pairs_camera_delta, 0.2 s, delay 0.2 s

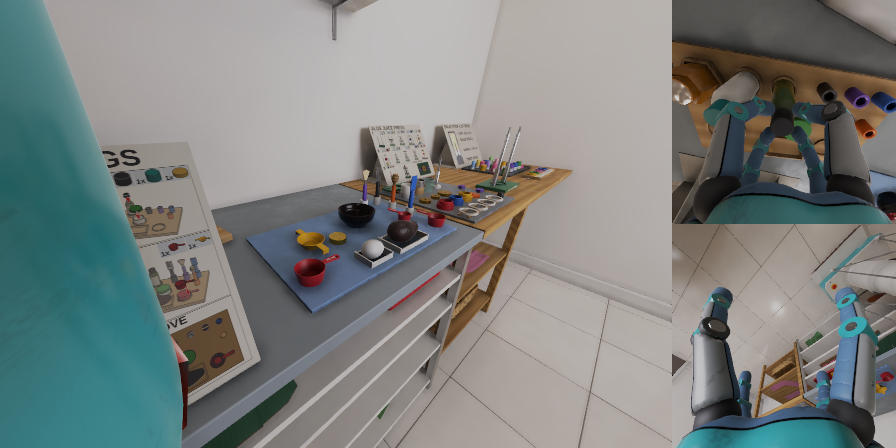R 505 18 -184, 0 91 42, -64 -33 70, 126, tips 0 -73 123, 72 0 123, 0 72 123, -72 0 123. L -574 -51 500, 1 91 40, -26 -39 88, 31, tips 0 22 122, 22 0 122, 0 -23 122, -21 0 122. Base. Head 50 25. Camera 291, 0 -91 -42

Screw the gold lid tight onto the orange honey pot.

R: position x=+0 y=+0 z=+0 thumb thumb_x=+0 thumb_y=+0 thumb_z=+0 middle middle_x=+0 middle_y=+0 middle_z=+0 ring ring_x=+0 ring_y=+0 ring_z=+0 | L: position x=+0 y=+0 z=+0 grip=+32 thumb thumb_x=+0 thumb_y=+17 thumb_z=+1 index index_x=+16 index_y=+0 index_z=+1 middle middle_x=+0 middle_y=-16 middle_z=+1 ring ring_x=-18 ring_y=+0 ring_z=+0 | base forward=+0 left=+0 turn_left=+0.0
